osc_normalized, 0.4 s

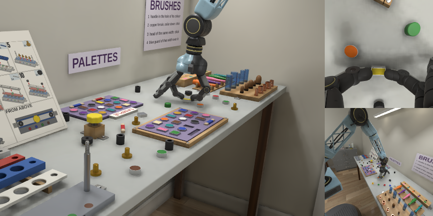R 656 -187 9, 6 0 -100, 100 2 6, 22, tips 0 -25 157, 30 114 166, 0 21 160, -30 115 164. Camera 489 1177 375, 18 -94 -29, -98 -21 6

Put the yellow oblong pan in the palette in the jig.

[-0.035, 0.221, 0.122, 0.001, -0.001, -0.056, 0.74, 0.000, 0.000, 0.000, 0.000, 0.000, 0.000, 0.000, 0.000, 0.000, 0.000, 0.000, 0.000]
